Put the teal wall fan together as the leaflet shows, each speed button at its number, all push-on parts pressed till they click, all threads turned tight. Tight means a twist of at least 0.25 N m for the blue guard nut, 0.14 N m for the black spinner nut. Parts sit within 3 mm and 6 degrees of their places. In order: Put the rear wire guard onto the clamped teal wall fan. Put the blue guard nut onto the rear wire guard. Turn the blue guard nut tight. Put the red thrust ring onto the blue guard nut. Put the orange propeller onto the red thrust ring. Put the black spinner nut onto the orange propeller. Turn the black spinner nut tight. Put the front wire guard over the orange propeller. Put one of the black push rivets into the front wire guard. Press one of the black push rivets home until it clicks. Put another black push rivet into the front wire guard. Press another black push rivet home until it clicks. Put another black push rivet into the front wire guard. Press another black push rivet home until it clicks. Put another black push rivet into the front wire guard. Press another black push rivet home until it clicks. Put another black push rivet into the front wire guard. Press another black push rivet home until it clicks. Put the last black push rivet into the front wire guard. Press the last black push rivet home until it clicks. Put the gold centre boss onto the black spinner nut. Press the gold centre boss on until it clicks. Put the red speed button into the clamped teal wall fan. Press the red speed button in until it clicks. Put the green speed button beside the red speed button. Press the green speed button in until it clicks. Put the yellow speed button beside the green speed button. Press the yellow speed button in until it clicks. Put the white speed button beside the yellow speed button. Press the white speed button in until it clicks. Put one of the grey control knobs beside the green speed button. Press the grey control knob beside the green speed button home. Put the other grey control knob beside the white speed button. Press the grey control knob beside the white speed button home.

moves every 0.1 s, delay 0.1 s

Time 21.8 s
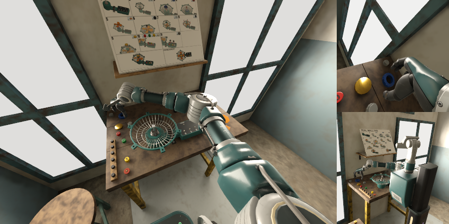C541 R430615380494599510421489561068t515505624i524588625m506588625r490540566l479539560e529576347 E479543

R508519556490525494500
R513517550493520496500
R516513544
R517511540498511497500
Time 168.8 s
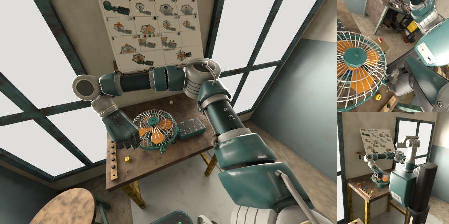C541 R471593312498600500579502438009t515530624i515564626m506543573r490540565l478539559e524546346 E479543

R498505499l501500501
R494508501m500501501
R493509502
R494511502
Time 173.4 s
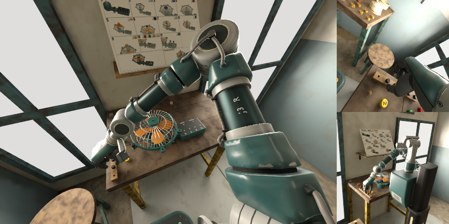C541 R444617303499600501407500464015t515525625i515567626m506544575r490541566l479539560e526526340 E479543

R495512494495498498500
R496516494495498497500t500505500i500496500
R496518495t500508500i500494500
R496517494i500493500
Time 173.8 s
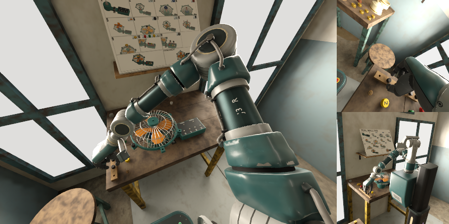C541 R444619303500600500407500463012t515528625i515565626m506544575r490541566l479539560e526528340 E479543

R496514494495498498500t501506500i501493500
Rt500506500i501493500
Rt500502499i500497499
R496509493t501508497i501491497m500500499r500500499l500500499
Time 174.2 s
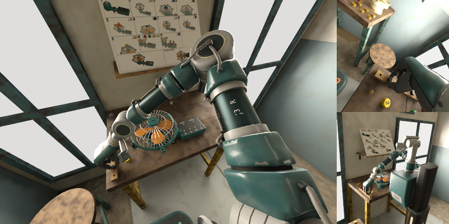C541 R444621304500600499407500463003t515534625i516559627m506544575r490541566l479539560e526531342 E479543

Rt502514495i503485494m500500497r500500497l500500497
Rt502518494i503482493
Rm500500497r500500497l501500497
Rt502518494m500500497r500500497
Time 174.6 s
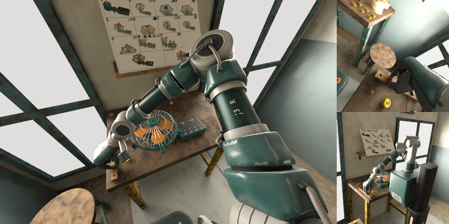C541 R444621303500600499407500463001t514535624i516558626m506544572r490540563l479539556e526530342 E479543

Rt503518494i503482493m500500497l501501498
Rm500500497r500500497l500501498
R496507494
R495499495497499499500m500500497r500501497l500500498
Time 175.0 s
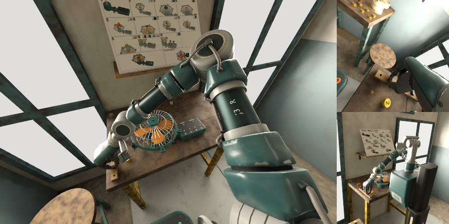C541 R444621303501600499407500463001t514535624i516558626m506544568r490540560l479540554e526530342 E479543

R495489497
R497476503498502500500t503517494m500500497r500501498l500501498
R501466510498505500500
R508456520499510500500m500500497r500501498e530433462
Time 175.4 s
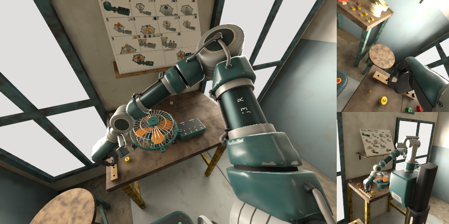C541 R445613305501600499406500465001t515535624i516558626m507544565r490541557l478541552e530528341 E479543

R514451527499513500500e543434458
R519449533500515500500e551438454
R521450535500516500500e555447453
R524454537500517500500e559458454
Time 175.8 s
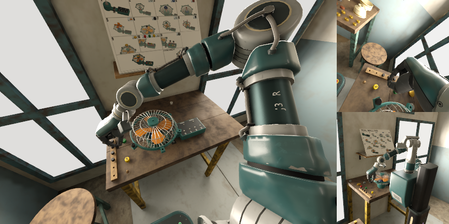C541 R454594315500600498401500483001t515535624i516558626m507544563r490542556l478541551e544518336 E479543

R528458539500517500500e564472458
R533466542500517500500e568487463
R537473544500517500500e569497465
R540481545499517500500e568507467
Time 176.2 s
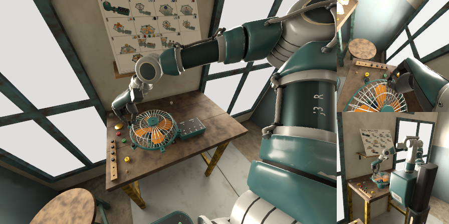C541 R467579331499600498400500508001t515535624i516558626m507544563r490542556l478541551e562516330 E479543

R542486545500517499500e566514468
R543492545500517499500e564521468
R544497543500518499500e561522466
R543506538499519499500e558526466
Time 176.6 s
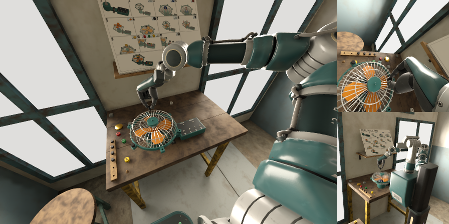C541 R487575350499600498406500535001t515535624i516558626m507544563r490542556l478541551e582527326 E479543

R539514532499520499500e555529466
R531526524498519500500e551533467
R523532516499516500500e546533468
R513533509499510500500
